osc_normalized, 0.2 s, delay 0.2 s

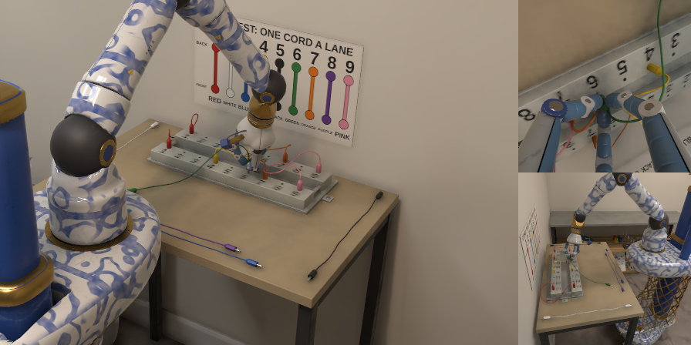R 558 -69 66, 25 29 -92, 74 56 38, 7, tips 0 -12 144, 10 4 144, -11 5 144. Base. Camera -867 -802 940, 78 39 -49, 47 -88 5

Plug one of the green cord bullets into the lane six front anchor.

[0.000, 0.000, -0.024, 0.000, 0.000, 0.000, 0.92, 0.000, 0.000, 0.000, 0.000, 0.000, 0.000, 0.000, 0.000, 0.000, 0.000, 0.000, 0.000]
